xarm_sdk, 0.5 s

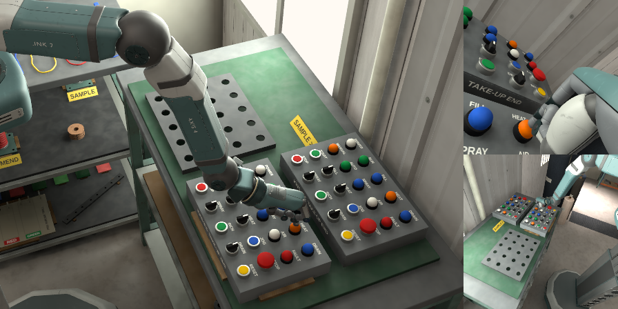R 561 -415 89, 23 -20 -95, 72 -63 30, 0, tips 21 44 80, 17 47 124, 6 44 74. Camera -113 -1072 1276, 41 56 -72, 82 -58 2
arm.set_servo_cartesian([560.9, -415.1, 89.4, 162.4, -0.1, 49.0])
arm.set_gripper_position(0)
arm.move_thumb(21.4, 43.7, 80.3)
arm.move_index(17.3, 47.0, 124.3)
arm.move_middle(5.9, 43.7, 74.2)

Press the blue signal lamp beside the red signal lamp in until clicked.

arm.set_servo_cartesian([551.6, -463.4, 107.2, 162.9, 0.1, 45.4])
arm.move_thumb(21.5, 44.6, 80.5)
arm.move_index(16.9, 48.2, 125.0)
arm.move_middle(5.9, 43.6, 74.8)
